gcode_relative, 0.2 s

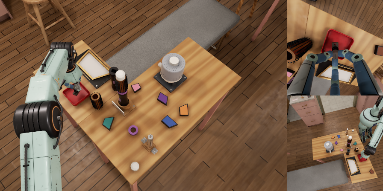R 378 -545 84, 2 4 -100, 91 -42 0, 11, tips 0 -14 146, 13 7 146, -11 6 146. Base. Camera -159 -207 1084, 21 -40 -89, -87 -49 2

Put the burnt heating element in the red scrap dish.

G91 G1 X2.8 Y0.0 Z-12.2 A-1.0 B1.0 C0.0 S0.3
